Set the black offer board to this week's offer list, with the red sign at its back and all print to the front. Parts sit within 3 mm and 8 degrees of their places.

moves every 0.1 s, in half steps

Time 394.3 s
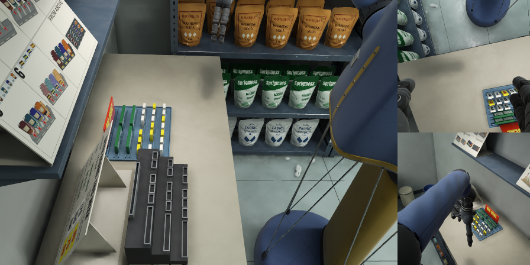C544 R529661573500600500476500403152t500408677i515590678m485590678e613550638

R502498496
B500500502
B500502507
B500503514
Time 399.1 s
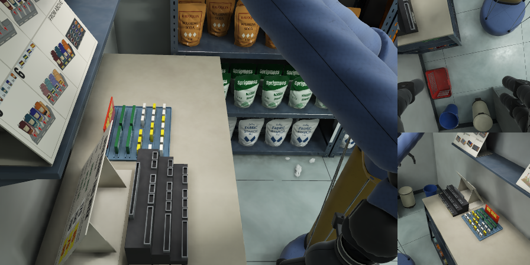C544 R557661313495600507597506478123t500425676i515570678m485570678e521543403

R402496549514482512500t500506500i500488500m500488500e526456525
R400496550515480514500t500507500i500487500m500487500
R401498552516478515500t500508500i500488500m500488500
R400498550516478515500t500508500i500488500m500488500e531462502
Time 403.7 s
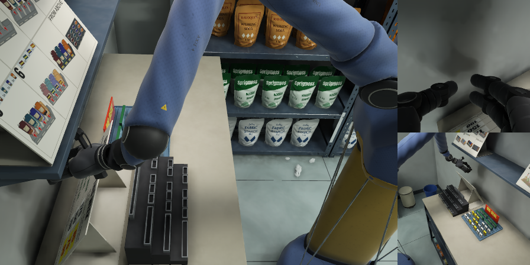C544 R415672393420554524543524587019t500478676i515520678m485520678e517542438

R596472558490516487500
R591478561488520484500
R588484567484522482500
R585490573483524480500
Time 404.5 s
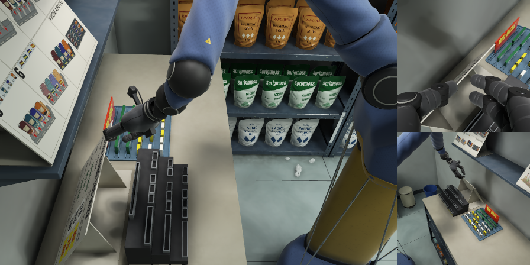C544 R450669422443577528571529564019t500478676i515520678m485520678e533530473

R552520589480526477500
R545528589480526477500
R540532590480526477500
R536540588480526477500
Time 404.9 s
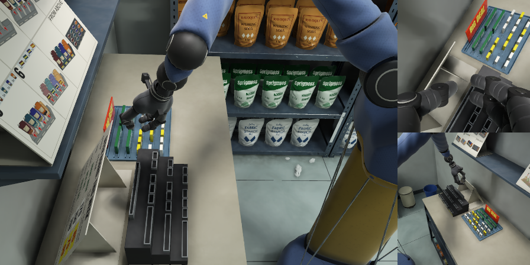C544 R460675441461589525586525545019t500478676i515520678m485520678e541532492

R532548586480526477500
R530558583480524477500
R529568581479524478500
R524576575480524480500
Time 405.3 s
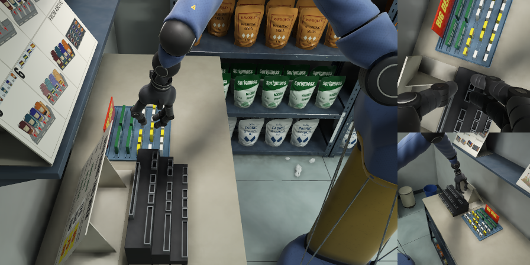C544 R467688458479596516595517526019t500478676i515520678m485520678e546539507

R520582570483524480500
R517586560484520482500
R513590553485518484500
R509592546488516487500
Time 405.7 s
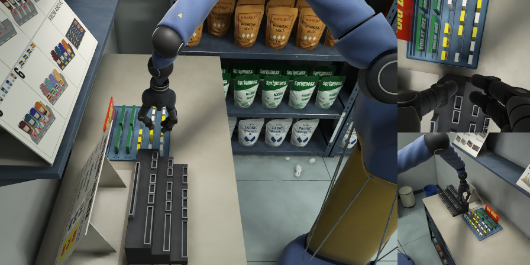C544 R470707471494600506599506509019t500478676i515520678m485520678e544549516

R507592540489514488500
R506582531492510493500e468562514
R504568525496506498500
R502548516
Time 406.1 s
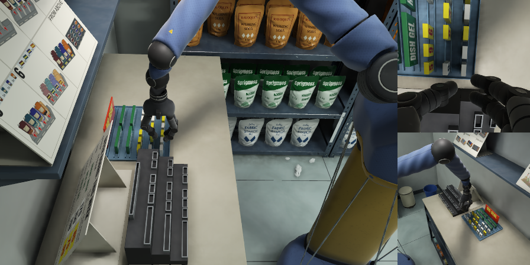C544 R471725478500600500600500501019t500478676i515520678m485520678e539560520

R504530509
R504514502
R502504499500500500500
hold
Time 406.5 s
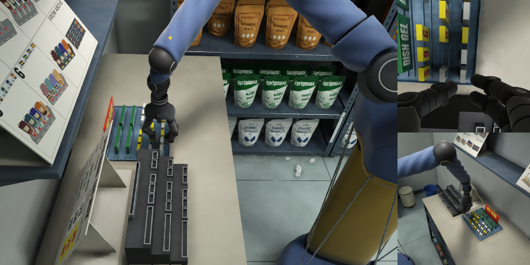C544 R472730479500600500600500501019t500478676i515520678m485520678e537563520

hold
hold
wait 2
R499496498
hold
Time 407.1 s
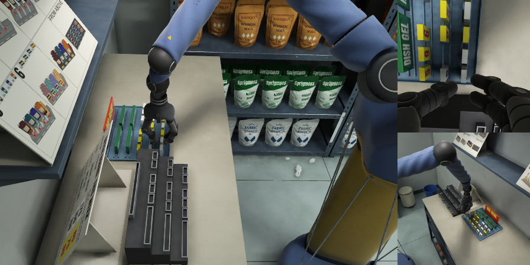C544 R471730479500600500600500501019t500478676i515520678m485520678e537563519

hold
hold
R504486499
R504478499
R503490500
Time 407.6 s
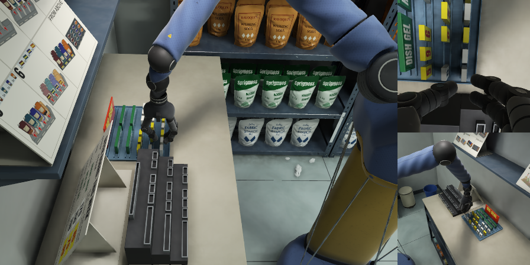C544 R471728479500600500600500501019t500478676i515520678m485520678e538561520

R502512499
R502514499
R502506499
hold
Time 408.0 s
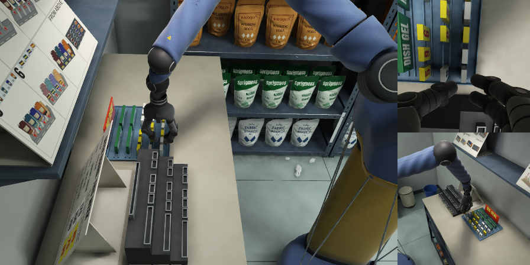C544 R471730479500600500600500501019t500478676i515520678m485520678e537563519

hold
hold
hold
R500526503501500502500
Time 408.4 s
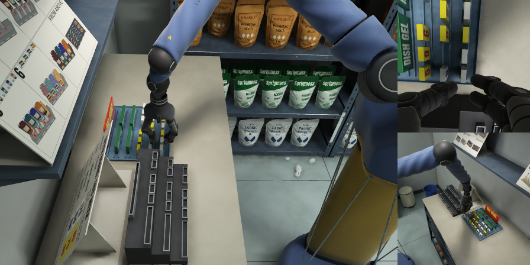C544 R471730479500600500600500501019t500478676i515520678m485520678e537562519

R499552506
R499556506e470546493
R501540502e476538495
R504524499
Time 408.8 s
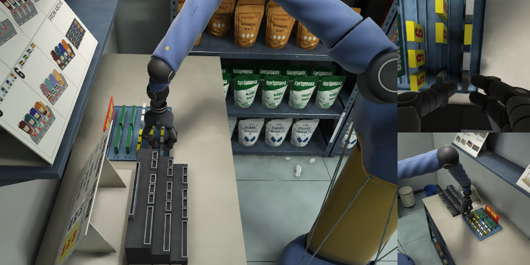C544 R471740480500600500600500501019t500478676i515520678m485520678e533569518

R504514499
R503506498
R502500499
hold
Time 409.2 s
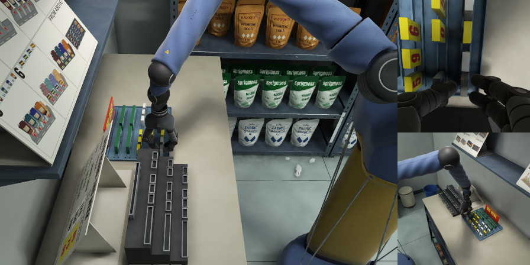C544 R471743480499600500600501501019t500478676i515520678m485520678e531570518

hold
Rt500505500i500495500m500495500
hold
Rt500505500i500495500m500495500
Rt500505500i500495500m500495500
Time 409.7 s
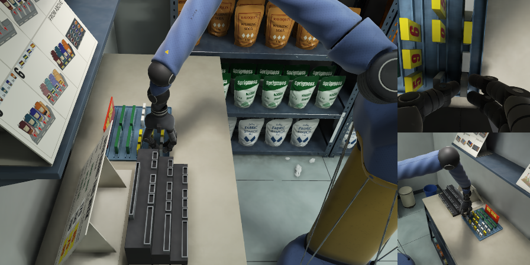C544 R471743480499600500600501501011t500483677i515516678m485516678e531570518

Rt500499500i500495500m500495500
Rt500502499i500498499m500498499
Rt500505497i500497498m500497498
Rt500510496i500496498m500496498
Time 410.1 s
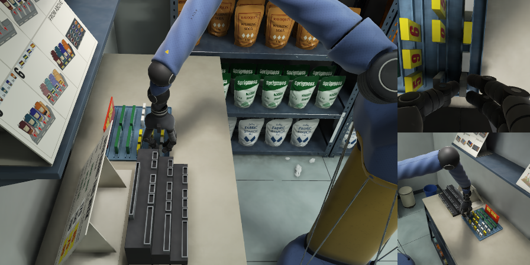C544 R471743480499600500600501501009t500483677i515514678m485514678e531570518

R502486499
R502466499t500508497m500495498
R507440492500500503500i500495498
R517418482498500504500t500507498
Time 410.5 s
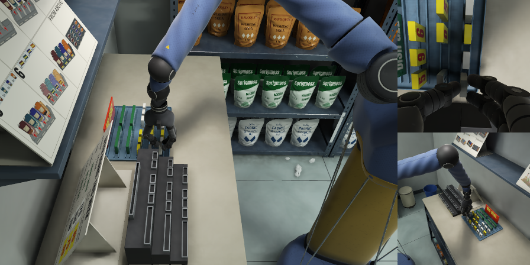C544 R471736479499600500600501501008t500484676i515515678m485515678e534566519

R528412467496500505500e540460517
R537416447496500505500e538466517
R548432431498500507500e528478514
R554444419496500508500e522482509
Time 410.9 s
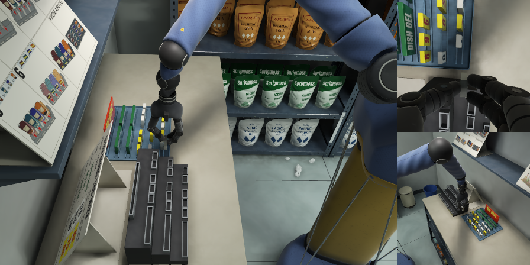C544 R478719469494600498600506501008t500485676i515515678m485515678e544557523

R556456415494500509500
R557464409493500508500
R556470405494500509500
R551478401494500509500
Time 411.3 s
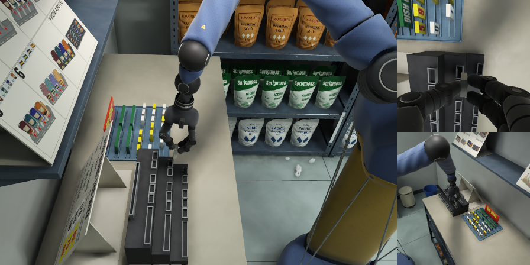C544 R489712451487599495599513501008t500485676i515515678m485515678e547554523

R544486399494500509500
R536492395493500508500e455532477
R529500393495500506500e440542467
R524508392496500508500e430550457
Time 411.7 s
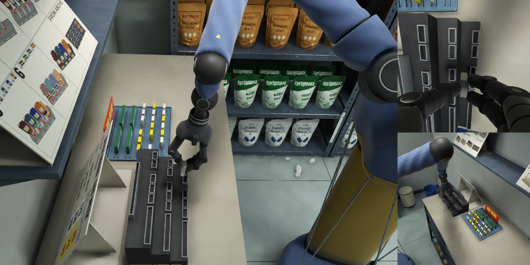C544 R496710429480598492598520500008t500485676i515515678m485515678e538558518

R519520396496500508500
R516530405496500505500
R512542423498502504500
R509550448498500504500
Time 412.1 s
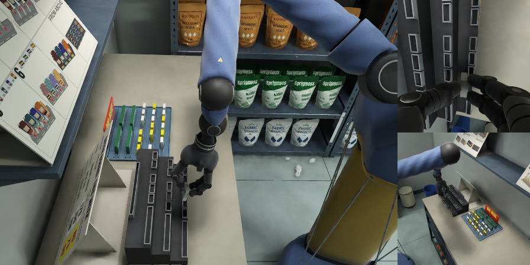C544 R499717409476597490597524499008t500485676i515515678m485515678e523571507

R507548472
R506536491498500501500
R506522501
hold
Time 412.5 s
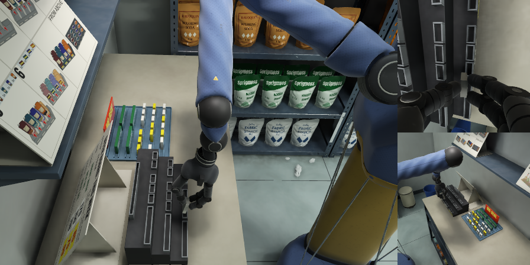C544 R499725406476596489597524499008t500485676i515515678m485515678e517578502

hold
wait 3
R504498502
hold
hold
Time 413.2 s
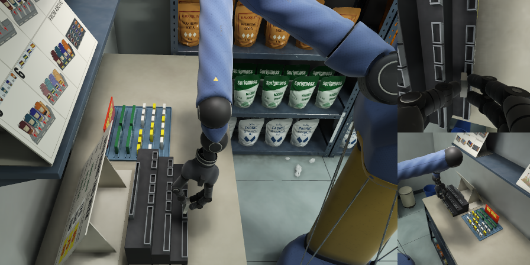C544 R499726406475596489597525499008t500485676i515515678m485515678e517578502

hold
R502518506
R501536512501500502500
R502536509
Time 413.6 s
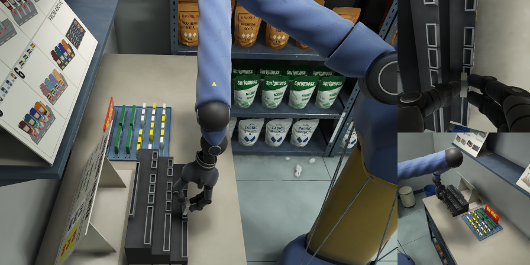C544 R499731407475596490597525499008t500485676i515515678m485515678e516579501

R501524504
R505510504500502500500
R509502506
R510498507500500500500
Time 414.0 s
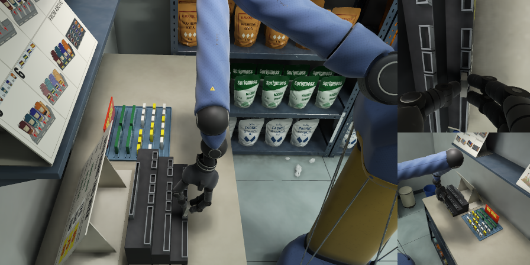C544 R500734408475596490597525498008t500485676i515515678m485515678e515581500

R508498507500500497500
R500500503503498488500
R492502499506498481500
R489504496510498477500
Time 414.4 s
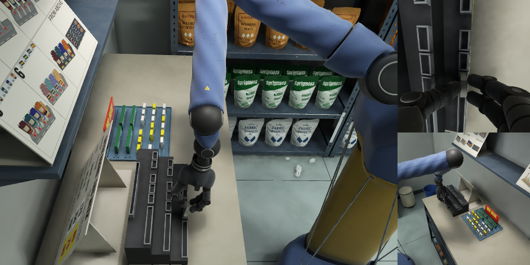C544 R499735408484598492599516500008t500485676i515515678m485515678e515581500

R488504494512498476500
R490506493512500479500
R492504493508500484500
R498502497506500491500
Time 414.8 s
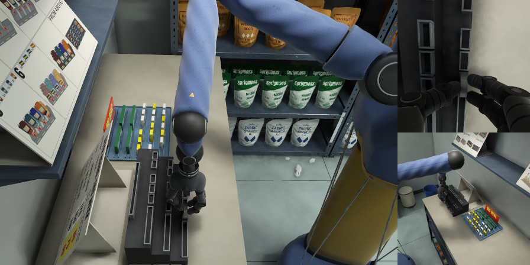C544 R497736407498600499600502501008t500485676i515515678m485515678e511586496

hold
hold
hold
Rt500505498i500496498m500495498
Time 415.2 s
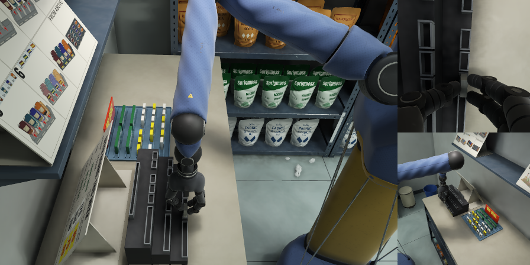C544 R497736407499600500600501501008t500485676i515515678m485515678e510587495

Rt500502499i500499499m500498499
Rt500499500i500501500m500501500
Rt500498500i500502500m500502500
Rt500497500i500503500m500503500
Rt500496500i500504500m500504500
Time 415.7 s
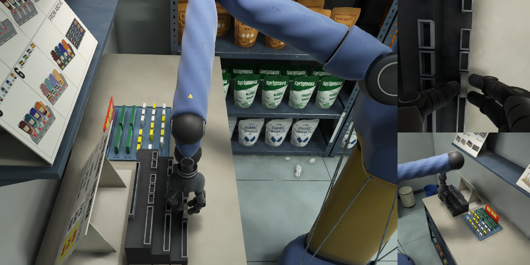C544 R497736407499600500600501501012t500482676i515517678m485517678e510587495

Rt500495500i500505500m500505500
hold
Rm500502500
Rt500499500
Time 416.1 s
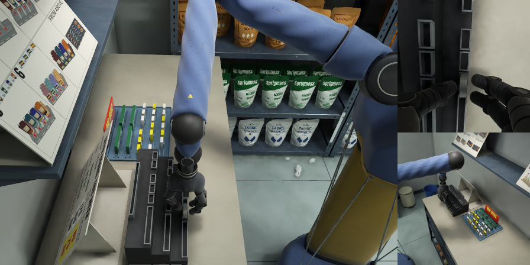C544 R497736407499600500600501501022t500477676i515522678m485522678e510587495

R503492500
R501478502
R502462506e512486516
R498458524
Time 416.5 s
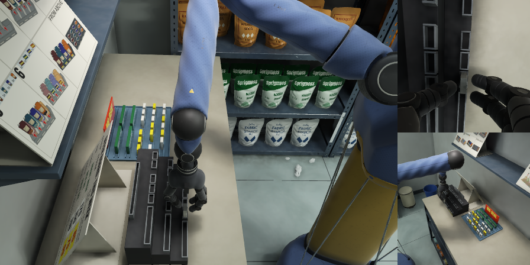C544 R497732408499600499600501501022t500477676i515522678m485522678e512585497

R494462545
R487470572
R482478596
R479482608
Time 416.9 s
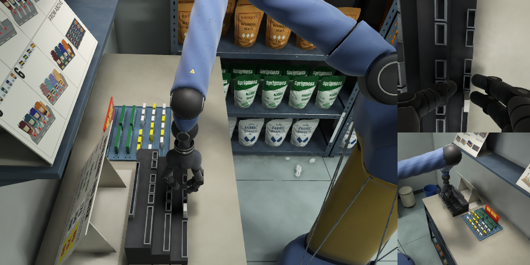C544 R494726424499600500600501501022t500477676i515522678m485522678e520574504

R479484611e553450547
R480484613
R480484613
R480484613
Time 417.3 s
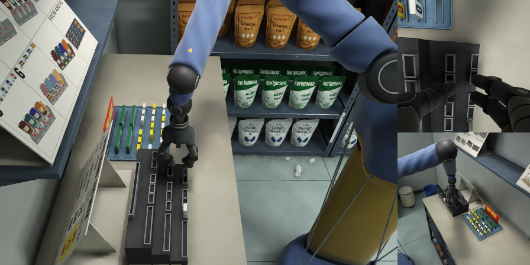C544 R489724448499600499600501501022t500477676i515522678m485522678e532562513

R479486611
R479490611
R479494611e532486526
R479496611e528492524
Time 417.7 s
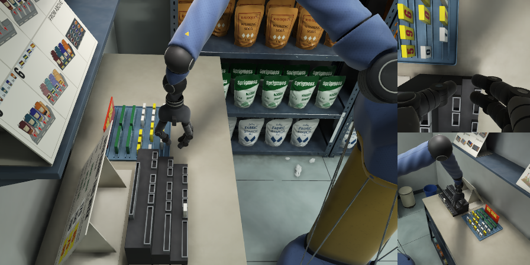C544 R485722471499600499600501501022t500477676i515522678m485522678e542555519

R479498611e523496520
R477502610e516500515
R479504611e511504514
R480508610503500500500e505510514
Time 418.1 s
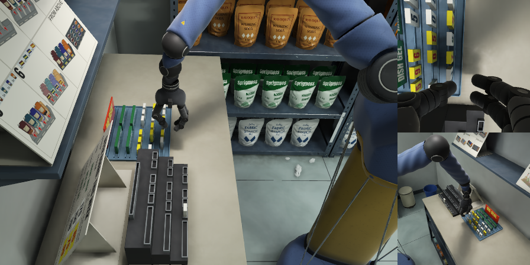C544 R480724495499600499600501501022t500477676i515522678m485522678e548553524

R479510608e500518513
R478512607
R478512607
R479514608
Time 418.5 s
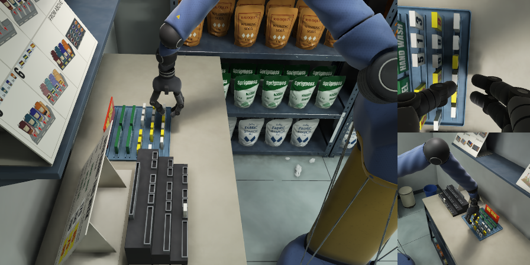C544 R475727518500600500600500501022t500477676i515522678m485522678e550555527

R479514606
R481514602
R483514593e484538512
R485516574e484540512
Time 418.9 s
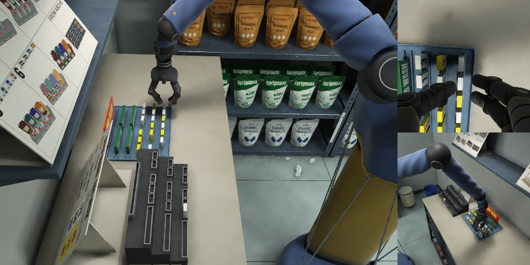C544 R471731539500600500600500501022t500477676i515522678m485522678e549560529

R490518553e480540507
R495522526e477538502
R500524510e477534500
R502516499e482526499
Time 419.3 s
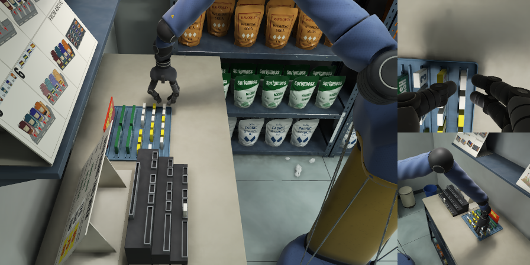C544 R470736545499600500600501501022t500477676i515522678m485522678e547565531

Re486518498
hold
hold
hold
hold
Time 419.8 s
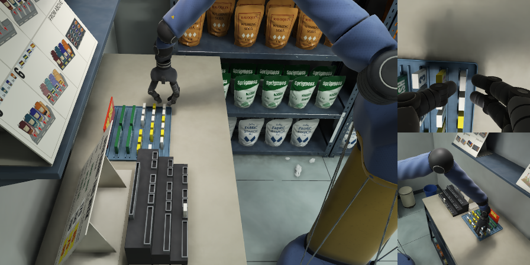C544 R470736545499600500600501501022t500477676i515522678m485522678e547565531

R499496496
R498496494
hold
hold
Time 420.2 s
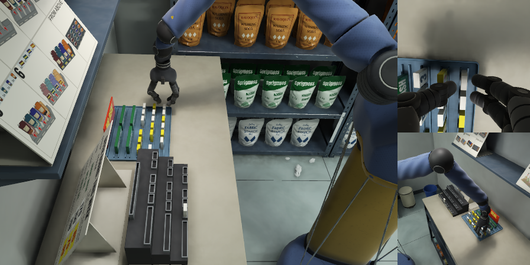C544 R470736545499600500600501501022t500477676i515522678m485522678e547565531

hold
R502516496
R501532494
R501532494
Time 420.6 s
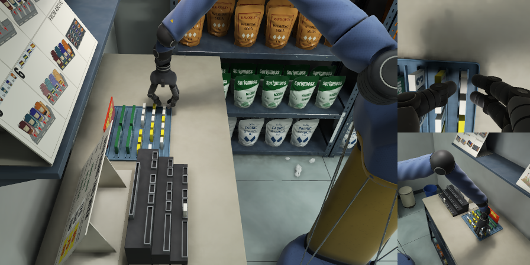C544 R470741545499600500600501501022t500477676i515522678m485522678e545568531

R501520494
R503508498
R503500498
hold
